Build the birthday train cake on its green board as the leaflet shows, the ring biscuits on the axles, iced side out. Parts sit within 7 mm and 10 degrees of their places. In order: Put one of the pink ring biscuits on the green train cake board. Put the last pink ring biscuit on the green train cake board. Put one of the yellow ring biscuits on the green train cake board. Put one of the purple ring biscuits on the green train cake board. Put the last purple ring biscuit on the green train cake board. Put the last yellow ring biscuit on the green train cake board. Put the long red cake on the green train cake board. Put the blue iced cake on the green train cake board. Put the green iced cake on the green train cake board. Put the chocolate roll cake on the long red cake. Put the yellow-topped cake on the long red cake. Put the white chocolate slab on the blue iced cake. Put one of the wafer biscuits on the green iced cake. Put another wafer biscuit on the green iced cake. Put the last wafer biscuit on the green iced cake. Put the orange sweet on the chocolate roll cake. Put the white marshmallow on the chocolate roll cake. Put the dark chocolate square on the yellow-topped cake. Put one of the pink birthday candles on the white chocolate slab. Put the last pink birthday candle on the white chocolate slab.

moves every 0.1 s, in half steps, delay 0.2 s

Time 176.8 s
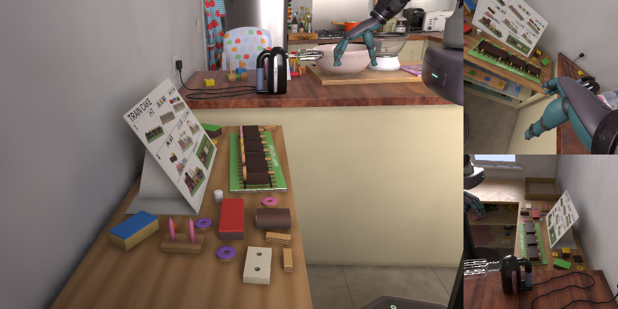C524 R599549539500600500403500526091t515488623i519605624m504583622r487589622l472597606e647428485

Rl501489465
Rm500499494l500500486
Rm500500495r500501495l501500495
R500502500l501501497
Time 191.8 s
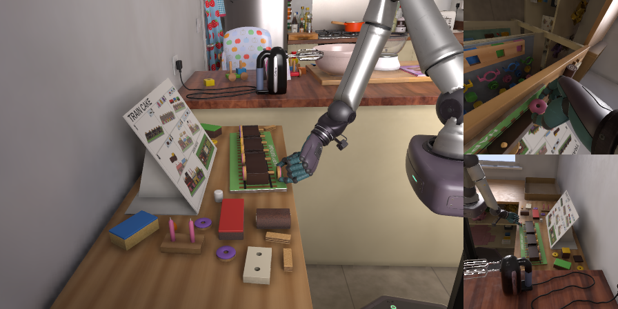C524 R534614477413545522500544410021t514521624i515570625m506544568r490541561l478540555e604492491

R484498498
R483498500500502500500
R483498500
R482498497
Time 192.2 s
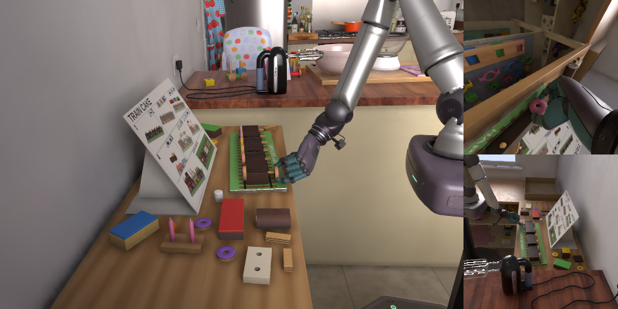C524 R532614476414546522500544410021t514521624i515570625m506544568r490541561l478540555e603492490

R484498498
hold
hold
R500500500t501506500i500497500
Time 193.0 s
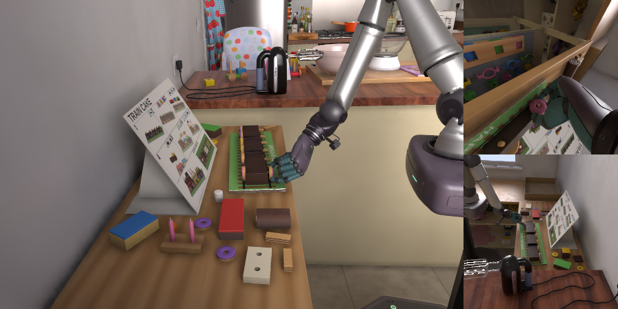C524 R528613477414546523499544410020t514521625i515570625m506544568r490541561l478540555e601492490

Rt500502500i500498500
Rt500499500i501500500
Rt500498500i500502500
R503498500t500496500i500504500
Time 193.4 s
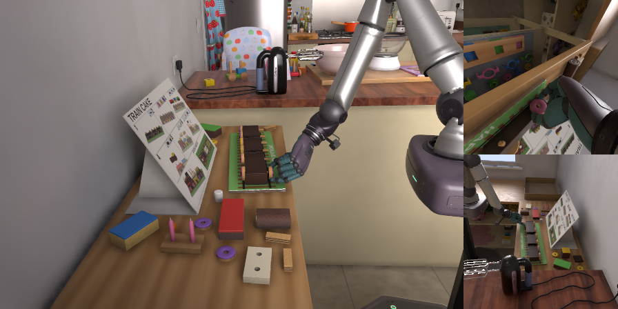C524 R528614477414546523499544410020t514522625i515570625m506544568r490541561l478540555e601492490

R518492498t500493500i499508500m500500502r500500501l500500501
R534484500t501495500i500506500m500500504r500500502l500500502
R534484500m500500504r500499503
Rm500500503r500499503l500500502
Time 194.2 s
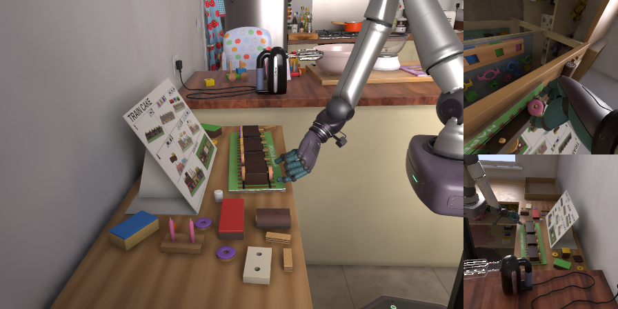C524 R532612477414546523499544410031t515515625i515578626m506543573r490540564l478540558e604490488

hold
hold
hold
R512486524496514499500t500494501i500506500
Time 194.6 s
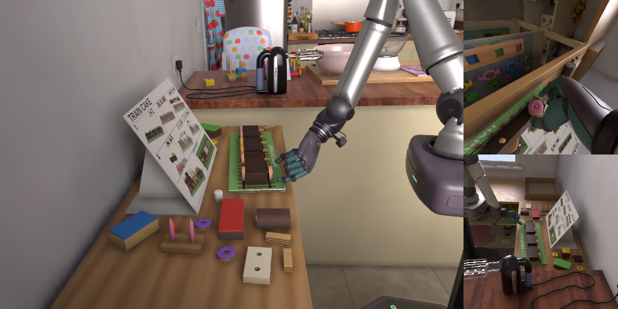C524 R532612477414546523499544410031t515515624i515578626m506543574r490540566l479539560e604490488

R524474549491528499500t500493501i500508500
R527464571487540498500t500494500
R522462580485544497500
R510464586485546497500
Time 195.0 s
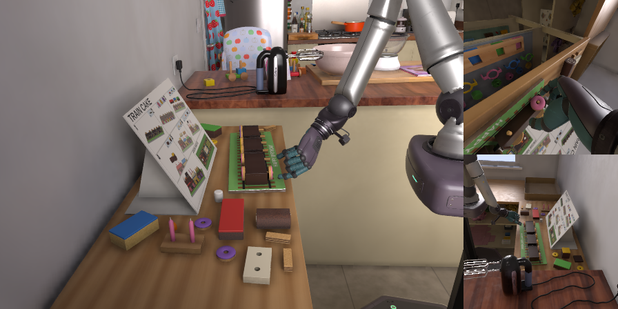C524 R535609481417547529491541409040t515509625i515585626m506543574r490540566l479539560e606488487

R499468588487548498500
R492470590486548499500
R486474591486548499500e515494496
R484476592483546500500
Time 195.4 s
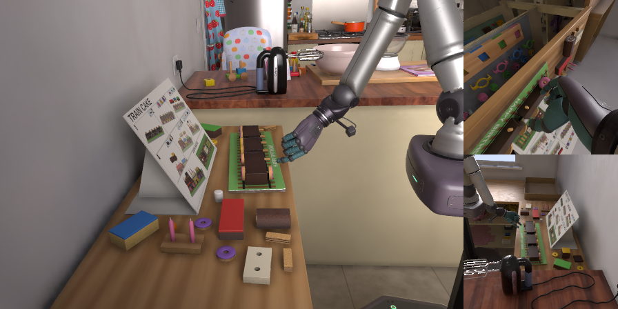C524 R537604496428552546468534411042t515508624i515586626m506543574r490540566l479539560e611484483

R481478592483546500500
R479482591483546500500
R476484591484546501500
R476486591484546501500
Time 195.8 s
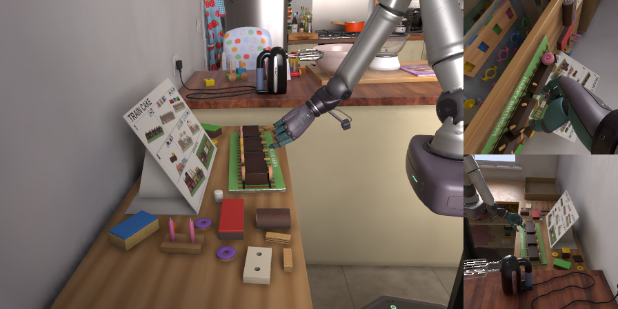C524 R534600512442557558446525420042t515507624i515586626m506543574r490540566l479539560e613484483

R474488592484546501500
R474490592484546501500
R474492592484546501500
R476494591485548504500
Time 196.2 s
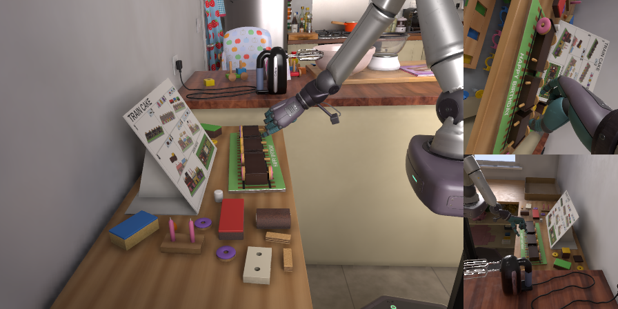C524 R531599528458563565426518435042t515507624i515586626m506543574r490540566l479539560e612485485

R479496591485548504500
R479498591486546502500
R479500591486546502500
R480502589485546504500
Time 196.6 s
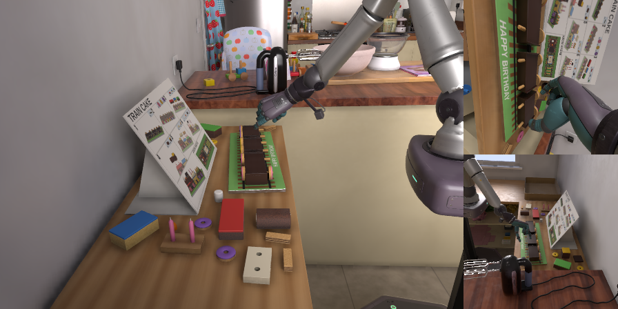C524 R527599543476569568411512456042t515507624i515586626m506543574r490540566l479539560e609489489

R480502589485548504500
R481504588487546505500
R480506586487546505500
R481510585487546505500
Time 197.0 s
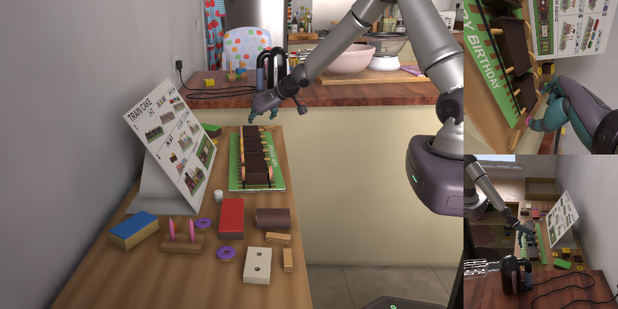C524 R525599558493575566402508481042t515507624i515586626m506543574r490540566l479539560e605494493

R481512585488548506500
R482518583488548506500
R481522578488546506500
R482530576490546507500
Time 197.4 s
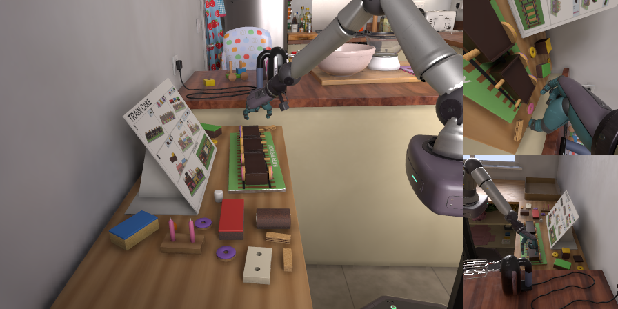C524 R522602573507580560400504507042t515507624i515586626m506543574r490540566l479539560e598500497

R485534573491546506500
R484538570493548507500
R485538566493546507500
R488536555495542506500
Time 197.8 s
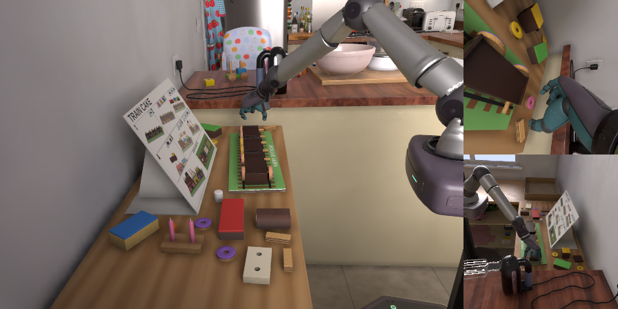C524 R520607585519584550406502533042t515507624i515586626m506543574r490540566l479539560e588510500

R491530543497534505500
R496518526499522504500
R499508512500512503500
hold
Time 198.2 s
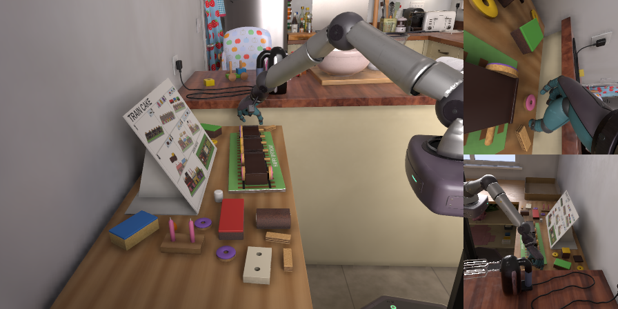C524 R518613594527587542416501554042t515507624i515586626m506543574r490540566l479539560e579522501

hold
R501498498500500500500
hold
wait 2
R500504500t500506500i500496500
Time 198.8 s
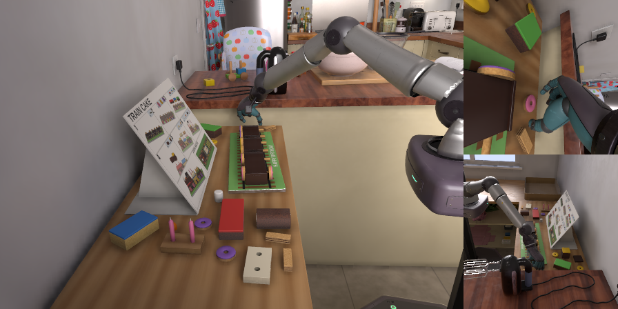C524 R518614595528587541418500557042t515507624i515586626m506543574r490540566l479539560e577524501

R497512500500498500500
R496524499t500506500i500496500
R498530499t500504500i500495500
R501524498t500503500
Rt500503500i500495500
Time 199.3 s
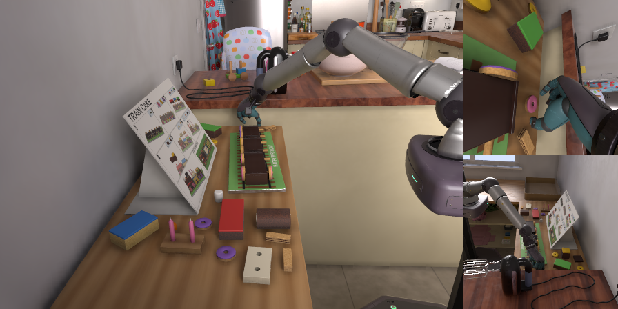C524 R517616595528587541417500556035t515513624i515582626m506543574r490540566l479539560e577526502

Rt500503500i500495500
Rt500504500i500494500
Ri500494500
Rt500504500i500494500
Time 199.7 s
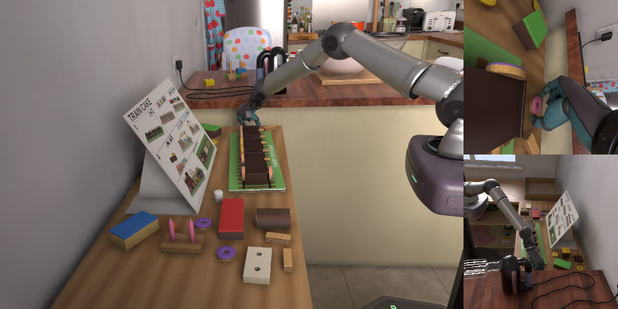C524 R517619596528587541417500556029t514516624i515577626m506543574r490540566l479539560e576528502

Rt501504500i501494500
Rt501504500i501493500
Ri501494499l500500499
Rm500500498r500500497l500500498
Rt501506499i501492498m500500497l500500497
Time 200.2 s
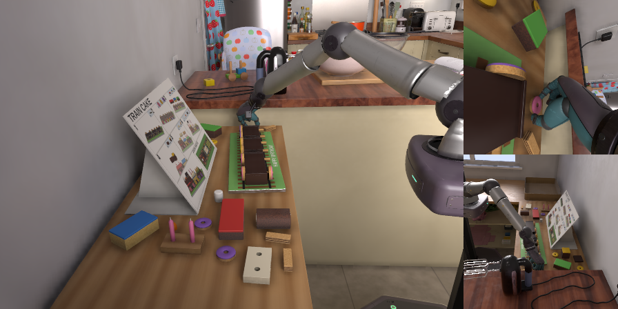C524 R517619596528587541417500556023t515520625i515573626m507543574r490540566l479539560e576528502

Rm500500497r500500497
R505486494498502503500m500500497r500501498l500501498
R509464484496508512500
R517440473491514523500
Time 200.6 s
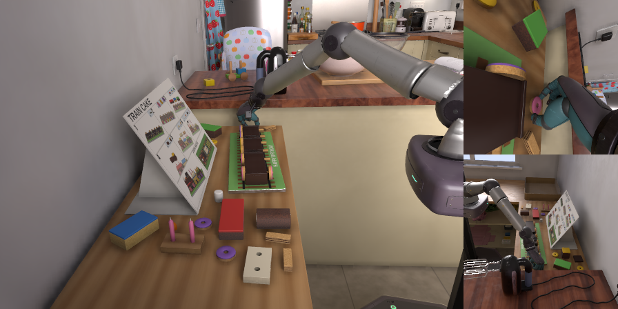C524 R517619595528587541417500556022t514520624i515570625m507543571r491540563l479539557e576528502

R528428461488520531500
R538428451484522536500
R543434440483524537500
R545444431480524538500
